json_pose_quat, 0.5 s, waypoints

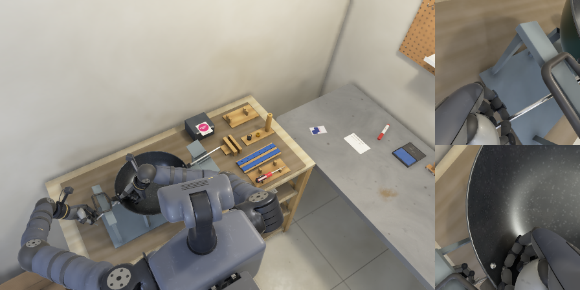R 533 116 165, 4 85 -52, 32 -51 -80, 0, tips 18 35 106, 20 53 107, 7 43 69, -10 40 61, -21 40 55. L 529 236 97, -70 -47 -54, -71 36 60, 0, tips 17 -41 105, 19 -56 107, 7 -45 63, -10 -43 56, -22 -41 51. Base. Camera -297 180 1478, 52 -33 -78, -51 -86 2
{"right": {"position": [0.533, 0.116, 0.165], "rotation": [0.478, -0.863, -0.131, -0.096], "gripper": 0.000, "thumb": [0.018, 0.035, 0.106], "index": [0.020, 0.053, 0.107], "middle": [0.007, 0.043, 0.069], "ring": [-0.010, 0.040, 0.061], "little": [-0.021, 0.040, 0.055]}, "left": {"position": [0.529, 0.236, 0.097], "rotation": [0.477, 0.563, -0.673, -0.049], "gripper": 0.000, "thumb": [0.017, -0.041, 0.105], "index": [0.019, -0.056, 0.107], "middle": [0.007, -0.045, 0.063], "ring": [-0.010, -0.043, 0.056], "little": [-0.022, -0.041, 0.051]}, "base": [0.000, 0.000, 0.000]}

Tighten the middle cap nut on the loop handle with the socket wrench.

{"right": {"position": [0.532, 0.117, 0.164], "rotation": [0.482, -0.870, -0.079, -0.061], "thumb": [0.018, 0.040, 0.104], "index": [0.020, 0.050, 0.105], "middle": [0.006, 0.043, 0.064], "ring": [-0.010, 0.041, 0.057], "little": [-0.021, 0.040, 0.052]}, "left": {"position": [0.531, 0.236, 0.096], "rotation": [0.437, 0.585, -0.683, 0.002], "gripper": 0.001, "thumb": [0.023, -0.062, 0.092], "index": [0.028, -0.026, 0.073], "ring": [-0.011, -0.042, 0.056], "little": [-0.021, -0.041, 0.052]}, "base": [0.000, 0.000, -0.001]}
